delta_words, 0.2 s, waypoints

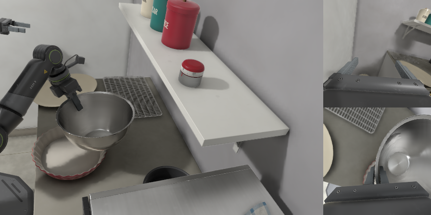R -205 596 730, 38 92 6, 72 -25 -65, 13. L -617 589 1301, 98 7 20, 21 -18 -96, 110. Camera 1565, 10 60 79, 99 -17 0

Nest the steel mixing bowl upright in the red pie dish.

R left 70 down 20 near 10 tipnear 1 cw 6 tipleft 1 close 4 L left 2 tipaway 0
